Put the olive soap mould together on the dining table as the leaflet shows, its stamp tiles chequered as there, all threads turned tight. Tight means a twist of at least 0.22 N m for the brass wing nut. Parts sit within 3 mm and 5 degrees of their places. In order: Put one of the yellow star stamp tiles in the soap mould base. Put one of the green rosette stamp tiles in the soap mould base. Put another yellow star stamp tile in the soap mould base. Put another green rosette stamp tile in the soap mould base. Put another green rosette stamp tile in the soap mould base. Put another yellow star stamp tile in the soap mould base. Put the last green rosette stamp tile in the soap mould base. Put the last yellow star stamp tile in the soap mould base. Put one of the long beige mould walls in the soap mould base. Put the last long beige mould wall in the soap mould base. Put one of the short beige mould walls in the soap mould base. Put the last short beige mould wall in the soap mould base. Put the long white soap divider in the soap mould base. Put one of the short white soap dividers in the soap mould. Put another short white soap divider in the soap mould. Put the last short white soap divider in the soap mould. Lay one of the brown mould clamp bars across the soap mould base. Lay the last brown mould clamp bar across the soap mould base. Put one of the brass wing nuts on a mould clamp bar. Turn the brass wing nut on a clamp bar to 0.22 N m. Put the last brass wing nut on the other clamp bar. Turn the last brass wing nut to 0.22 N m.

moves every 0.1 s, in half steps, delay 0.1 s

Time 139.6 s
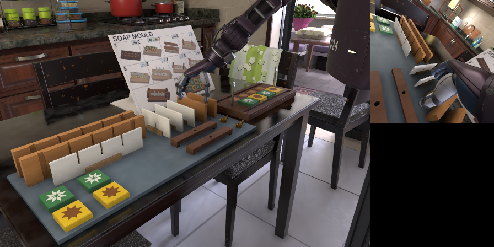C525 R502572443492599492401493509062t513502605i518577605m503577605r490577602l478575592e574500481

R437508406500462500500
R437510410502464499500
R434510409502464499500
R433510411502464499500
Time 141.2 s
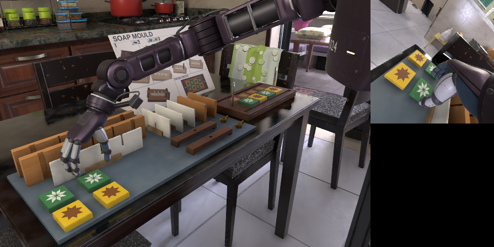C525 R448586381504600497432500426062t513502605i518577605m503577605r490577602l478575592e514527438

hold
R502502499
hold
hold
hold
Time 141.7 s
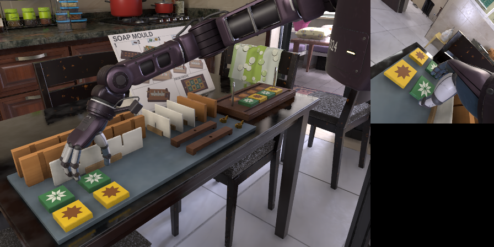C525 R447588382503600497433500426062t513502605i518577605m503577605r490577602l478575592e514528437

hold
hold
R504500499
hold
R504498499
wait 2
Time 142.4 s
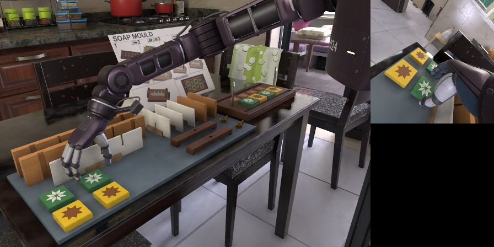C525 R448588382503600497432500426062t513502605i518577605m503577605r490577602l478575592e514528437

R501510498
R501520498
R501526498
R501526498t500504500i500496500m500495500r500494500l499497500
